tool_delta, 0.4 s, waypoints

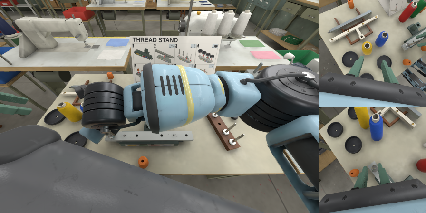R -190 337 163, -44 87 23, 46 0 89, 28. L -432 267 204, 34 87 36, 71 1 -70, 50. Base. Head 17 53. Camera 1220, 0 80 60, 100 0 0

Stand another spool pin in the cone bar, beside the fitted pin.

R497537421499500501500 L500500500 B500500500
